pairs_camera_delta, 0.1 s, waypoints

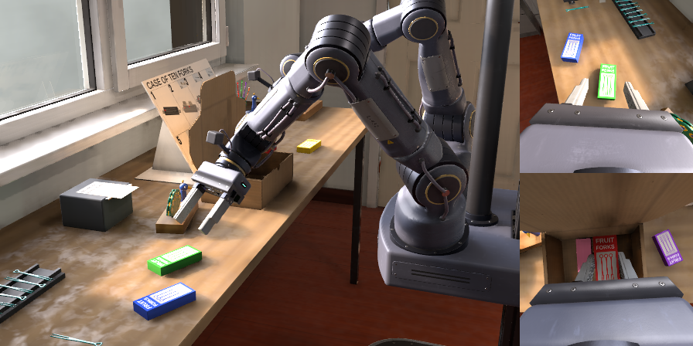R -14 -78 1597, -46 77 44, 35 -30 89, 42. L -129 94 1218, -54 78 -30, -70 -22 68, 66. Base. Camera 553, -1 -95 -32

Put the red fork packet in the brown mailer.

R: position x=-1 y=+5 z=+2 rotation rx=+0.1 ry=-0.2 rz=-0.3 grip=-7 | L: rotation rx=+0.0 ry=+0.5 rz=+0.0 | base forward=+0 left=-1 turn_left=+0.0
